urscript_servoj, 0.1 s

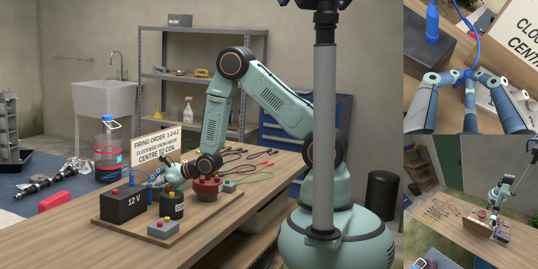R joints -4 41 127 0 -56 89, 582 47 937, 89 7 -46, 8 -100 0, 5, tips 0 -22 146, 5 1 147, -4 1 147. Torso joints 311. Base. Camera -308 1262 1491, 48 -84 -24, -86 -50 3
servoj([-0.0758, 0.7159, 2.2248, -0.0008, -0.9810, 1.5578])
rq_move(246)
set_thumb([0.000, -0.022, 0.146])
set_index([0.005, 0.001, 0.147])
set_middle([-0.004, 0.001, 0.147])
set_torso([0.311])
set_base([0.000, 0.000, 0.0000])

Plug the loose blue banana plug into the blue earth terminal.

servoj([-0.0755, 0.7308, 2.2221, 0.0000, -0.9866, 1.5570])
rq_move(169)
set_thumb([0.000, 0.012, 0.124])
set_index([-0.036, -0.021, 0.100])
set_middle([0.037, -0.021, 0.100])
set_base([0.000, 0.000, -0.0001])
